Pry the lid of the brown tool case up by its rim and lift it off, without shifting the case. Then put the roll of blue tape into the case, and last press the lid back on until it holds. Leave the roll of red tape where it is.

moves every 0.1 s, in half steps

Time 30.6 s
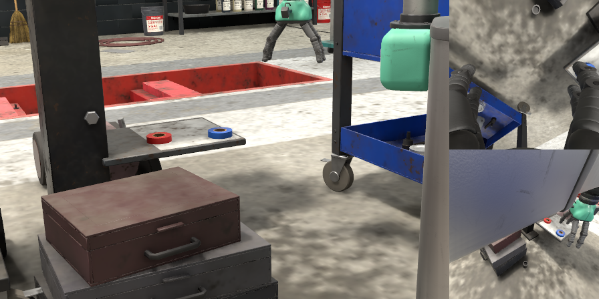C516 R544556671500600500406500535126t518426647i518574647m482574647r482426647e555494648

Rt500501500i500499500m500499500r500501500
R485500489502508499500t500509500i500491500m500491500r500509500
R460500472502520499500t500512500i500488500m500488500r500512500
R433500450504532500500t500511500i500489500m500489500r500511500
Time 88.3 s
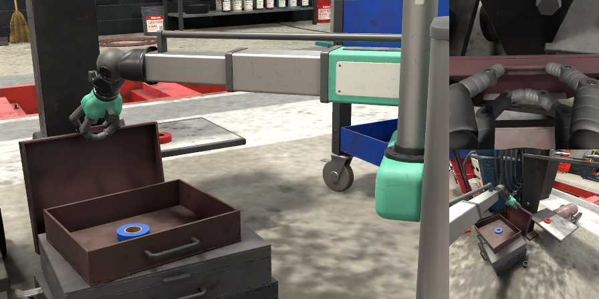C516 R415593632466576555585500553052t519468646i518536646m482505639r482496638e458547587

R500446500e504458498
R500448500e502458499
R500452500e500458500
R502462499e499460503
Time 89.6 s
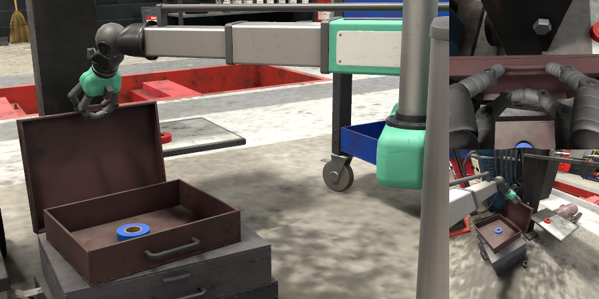C516 R415580632465576555585500553052t519468646i518536646m482505639r482496638e459533586

R503490497506500504500
R503490497506500504500
R502490495506498504500
R502490495506498504500
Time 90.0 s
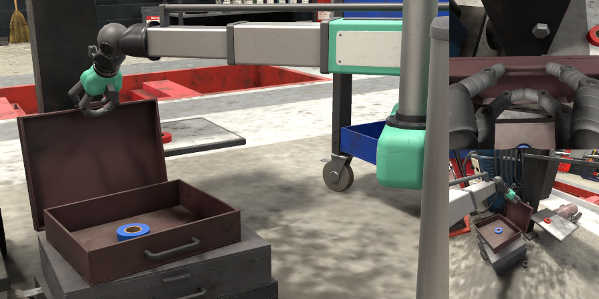C516 R416578631463573558584500554052t519468646i518536646m482505639r482496638e461533584

R503490497506500504500
R503490497506500504500
R502490495506500504500
R504488494506500504500
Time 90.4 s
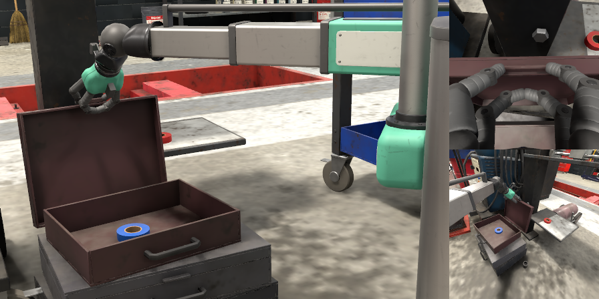C516 R416576630461569561584500554052t519468646i518536646m482505639r482496638e463533582

R512476482512500508500
R522462469521500513500
R528460460521500513500i499435456
R532466454517500510500
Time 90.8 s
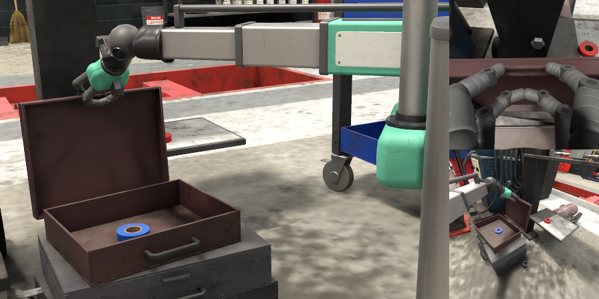C516 R420569625456558568584500554052t519468646i518536646m482505639r482496638e470533573

R537474445512500508500i499435455
R541482439509500505500
R544490431
R548496425501500502500
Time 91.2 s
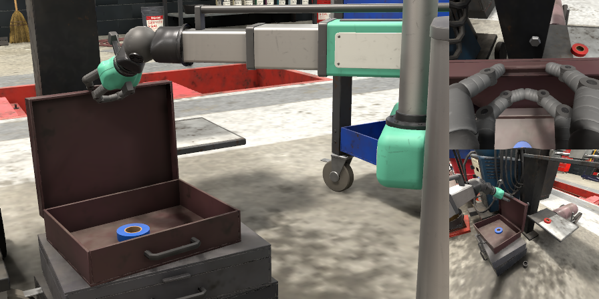C516 R429565611454552572584499554052t519468646i518536646m482505639r482496638e481533558

R553498416
R554498414
R545500428
R536500446i499435456
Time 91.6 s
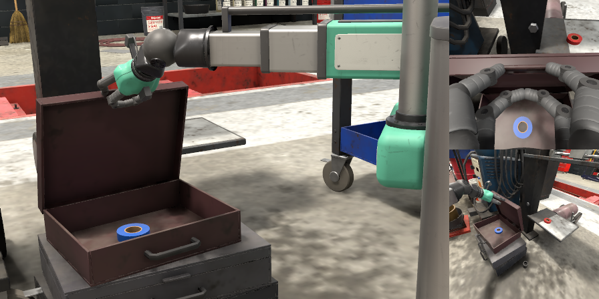C516 R440565594454551572584500554052t519468646i518536646m482505639r482496638e493533543

R536506446497500497500
R542512434494500496500
R543522432488500492500
R540534437482500488500
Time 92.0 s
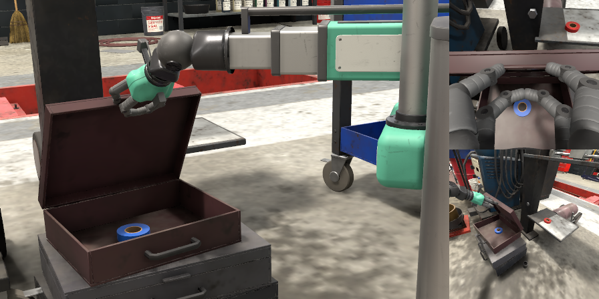C516 R449568580455556570584500554052t519468646i518536646m482505639r482496638e501533532

R538540440478500485500
R537544443476500484500
R534546446473500483500t500549476i499435455
R529544455473500483500
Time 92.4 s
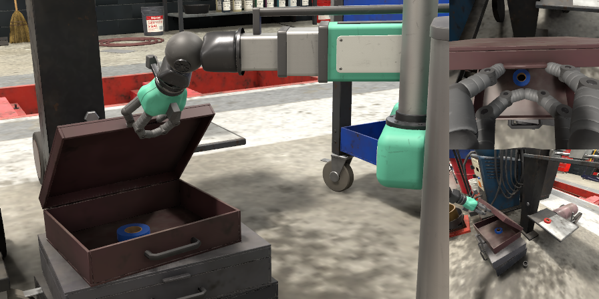C516 R457578568463572558584500554052t519468646i518536646m482505639r482496638e505533527

R524540464473500483500
R519538468473500483500
R515532474474500485500
R512526482477500488500
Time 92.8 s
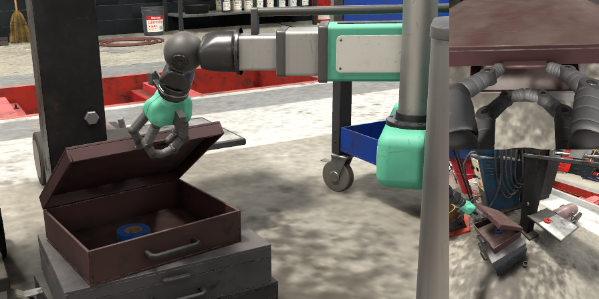C516 R462586560472586543584500555052t519468646i518536646m482505639r482496638e504533529

R508520488482500488500
R505514491487500490500
R502508495492502497500
hold
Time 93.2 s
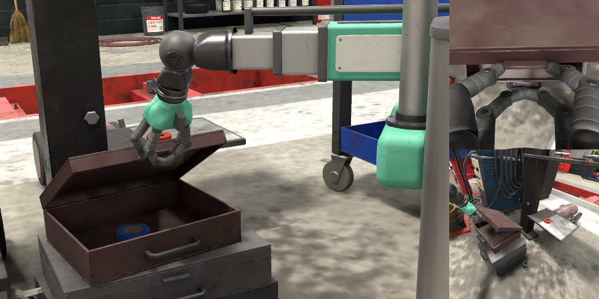C516 R463590558478592534584500554052t519468646i518536646m482505639r482496638e501533532

R502500499
hold
R500500500500500500500
R500508500e500510500
R500520500e502522499
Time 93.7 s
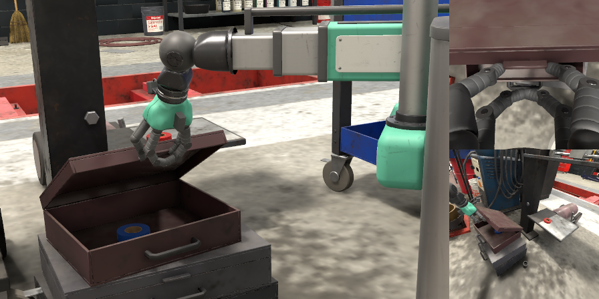C516 R464590558478592533584500554052t519468646i518536646m482505639r482496638e501534532

R500534500e502534499
R500544500e499540503
R500554500e498544505
R500554500e497544503
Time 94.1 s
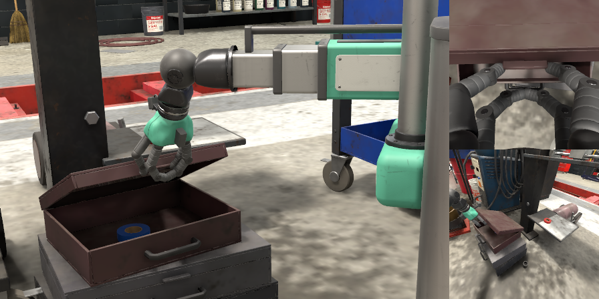C516 R464599558479592533584500554052t519468646i518536646m482505639r482496638e501543532

R500552500e499542503
R500552500e501542502
R500552500e501542502
R500552500e500542500
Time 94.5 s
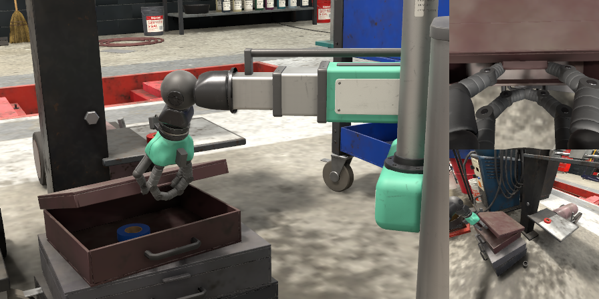C516 R464609558479592532584500554052t519468646i518536646m482505639r482496638e501553532

R500552500e500542500
R500550500e500542500
R500550500e500542500
R500542500e503542497
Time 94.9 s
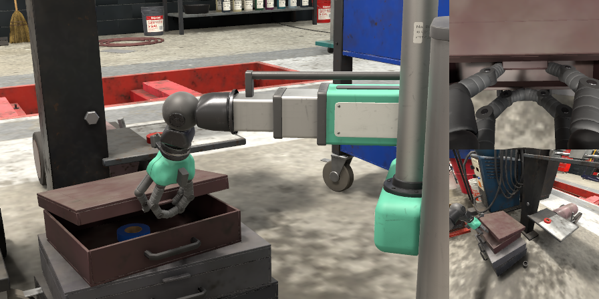C516 R464619558479592533584500554052t519468646i518536646m482505639r482496638e501563532

R500530500e503534497
Re502514499
hold
hold
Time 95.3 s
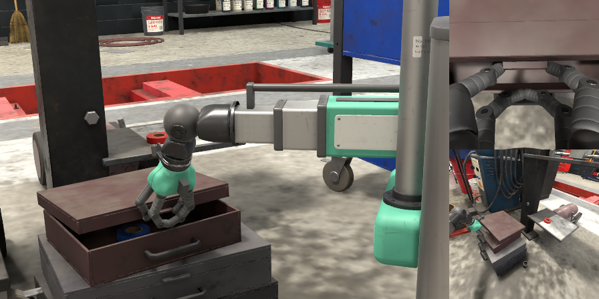C516 R464623558478592534584500554052t519468646i518536646m482505639r482496638e501567532

hold
R505502491
R510502483
R511500480
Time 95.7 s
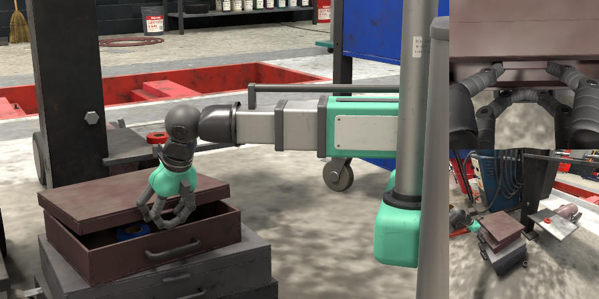C516 R465623556478592534584500554052t519468646i518536646m482505639r482496638e502567530

R509500481
R505500487
hold
hold
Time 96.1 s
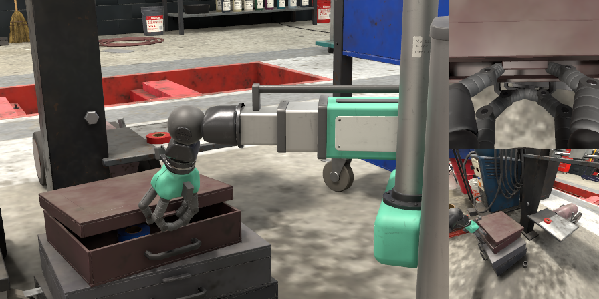C516 R466623553478592534584500554052t519468646i518536646m482505639r482496638e504567528

hold
R506502493497498499500
R511504485495498498500
R511506480491500495500
R510508483491500495500
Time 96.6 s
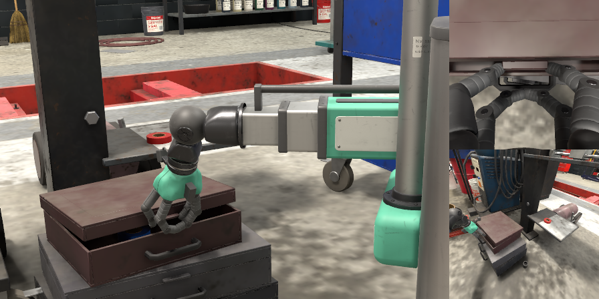C516 R468624551480593530584500555052t519468646i518536646m482505639r482496638e504567527

R507504491
R503502497497500499500
hold
hold
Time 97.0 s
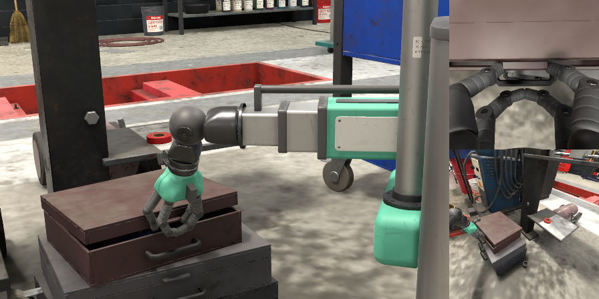C516 R469625549481594528584500555052t519468646i518536646m482505639r482496638e504567527

R504502494495500498500
R508506488489500494500
R509508485488500492500
R507506486491500493500
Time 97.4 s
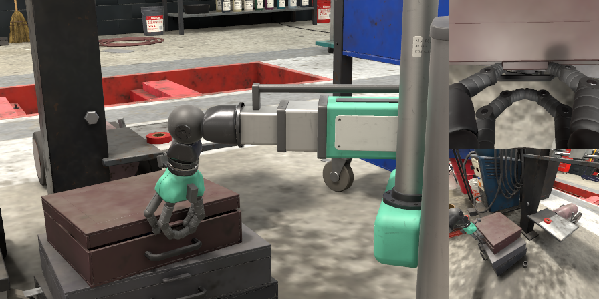C516 R470626547485596522584500555052t519468646i518536646m482505639r482496638e504567528

R505504491
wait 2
Rt499539485i501445471m500472481r500527481
Rt500514497i500478495m500489495r500511495
Rt500499500i500501500m500500501r500500501
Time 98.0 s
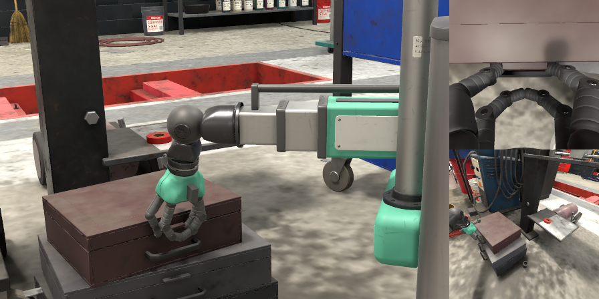C516 R471626546486597520584500555054t519466646i518536646m482506640r482495640e503567529

Rt500498500i500502500m500501500r500499500
Rt500497500i500502500m500502499r500498499
Rt500497499i500503500m500503499r500497499
Rt500488500i500512501m500524505r500476505
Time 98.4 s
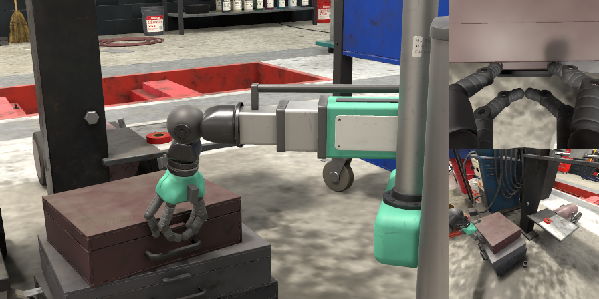C516 R471626546487597520584500555062t519462646i518540646m482509640r482491640e503567528

Rt499487501i500514501m500533507r500467507
Rt499493501i500508500m500530505r500470505
Rt499500500i500500499m500518502r500481502
Ri500495500m500509500
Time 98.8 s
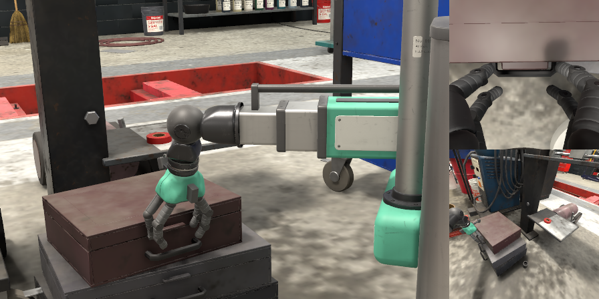C516 R471626546487597520584500555080t518453646i518549646m482542647r482458647e503567529

Ri500496500r500495500
hold
hold
R500498500m500501500
R500484500e500484500
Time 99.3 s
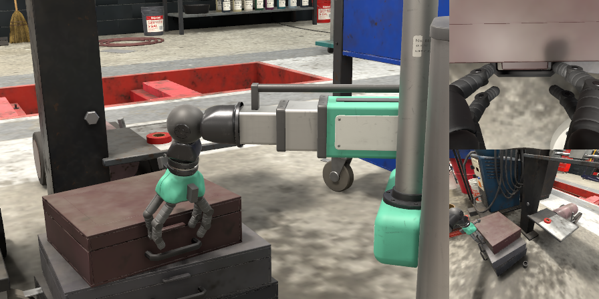C516 R471626546487597520584500555077t518454646i518546647m482545646r482454646e503567529

R500466500e500468500
R500452500e501458497
R500446500e503456497
R500446500e503456497
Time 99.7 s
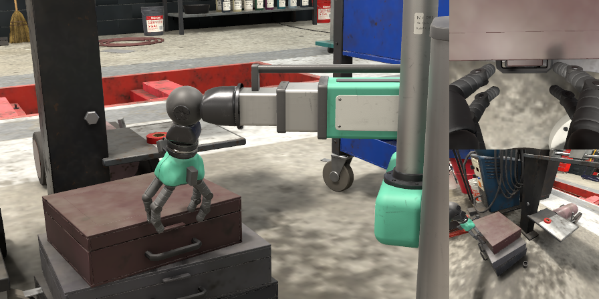C516 R471616546486597521584500555077t518454646i518546647m482546646r482454646e504558528

R500446500e503458497
R500450500e500458500
R500464500e497462503
R500482500e497482503
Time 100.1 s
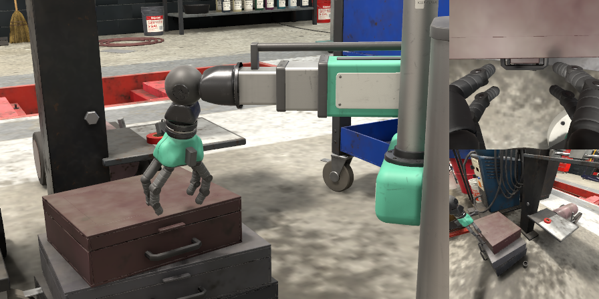C516 R471608546487597520584500555077t518454646i518546647m482546646r482454646e503548528

hold
hold
hold
hold
R493500509497500499500t500505500i500495500m500495500r500505500
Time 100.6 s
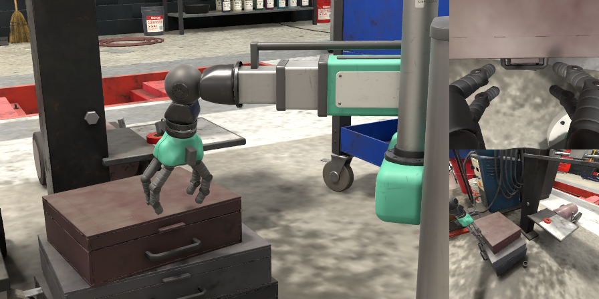C516 R471608546487597520584500555077t518454646i518546647m482546646r482454646e503548528

R487502521
R482504529497500497500t500505500i500495500m500495500r500505500
R479504533494500496500t500505500i500495500m500495500r500505500
R476502536494500496500t500505500i500495500m500495500r500505500
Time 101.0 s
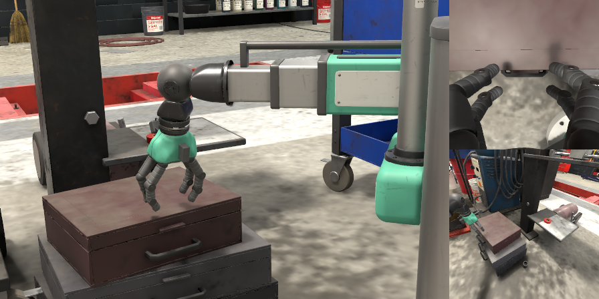C516 R467608552489598517584500555065t518460646i518541647m482540646r482460646e498548535

R476502536494500496500t500505500i500495500m500495500r500505500
R477502538494500496500t500505500i500495500m500495500r500505500
R477502538494500496500t500505500i500495500m500495500r500505500
R477502538494500496500t500505500i500495500m500495500r500505500
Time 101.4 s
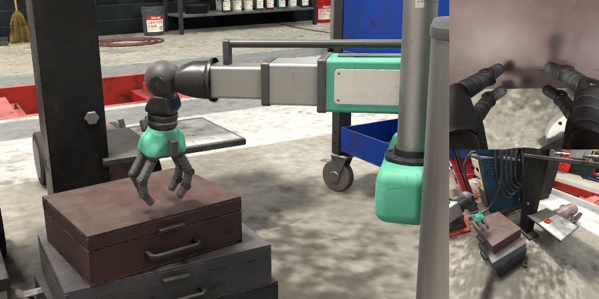C516 R462609560492599512584500555052t518467646i518535647m482534646r482466646e491548545

R476502536494500496500t500505500i500495500m500495500r500505500
R478500535494500496500t500505500i500495500m500495500r500505500
R476500536494500496500t500505500i500495500m500495500r500505500
R476502536494500496500t500505500i500495500m500495500r500505500
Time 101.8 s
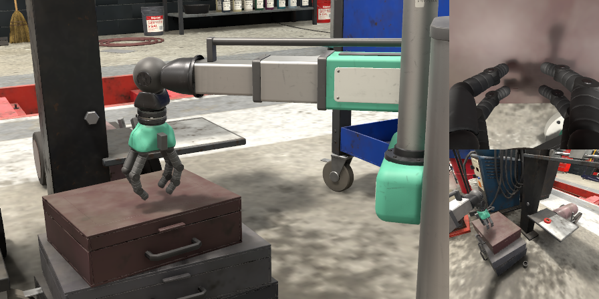C516 R457609568495600507584500555040t518473646i518529647m482528646r482472646e483548555

R477502538496500495500t500504500i500495500m500495500r500505500
R476500536497500497500t500504500i500495500m500495500r500505500
R478500535495500498500t500504500i500495500m500495500r500505500
R480500535494500496500t500504500i500495500m500495500r500505500
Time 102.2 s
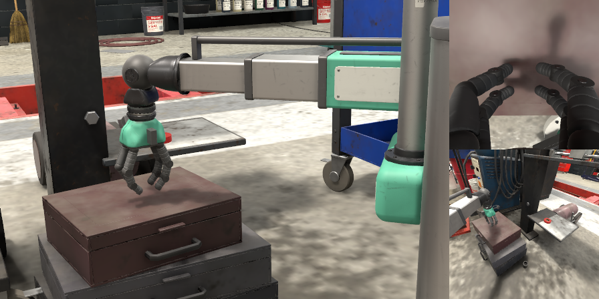C516 R451609576497600503584500555029t518478646i518523647m482522646r482478646e476548564

R480502530494500496500t500504500i500495500m500495500r500505500
R484502524t500504500i500495500m500495500r500505500
R490500517497500499500t500504500i500495500m500495500r500505500
R495500509t500504500i500495500m500495500r500505500
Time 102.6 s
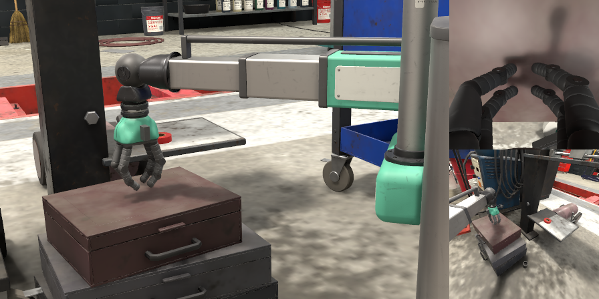C516 R448610581499600500584500555018t518484646i518517647m482517646r482483647e471548571

Rt500504500i500495500m500495500r500505500
Rt500504500i500495500m500495500r500505500
Rt500504500i500495500m500495500r500505500
Rt500504500i500495500m500495500r500505500
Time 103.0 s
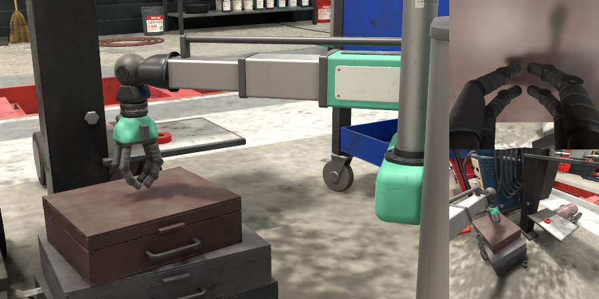C516 R448610582500600500584500555007t518489646i518511647m482511647r482489647e471548572

R500500500t500504500i500495500m500495500r500505500
Rt500504500i500495500m500495500r500505500
R500510500t500504500i500495500m500496500r500504500e498510501
R500526500t500505498i500492496m500492496r500508496e498526501
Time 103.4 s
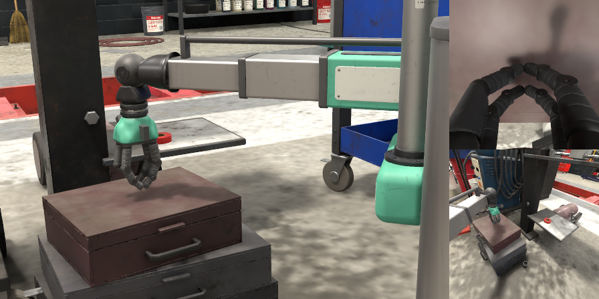C516 R448610582500600500584500555000t518493647i518507647m482507647r482493647e471549572

R500540500t500519490i500472483m500471483r500529483e498538501
R500544500t500515493i500478488m500477488r500523488e498542501
R500536500t500507497i500489495m500489495r500511495e498536501
R500502500t500510496i500485493m500484493r500516493
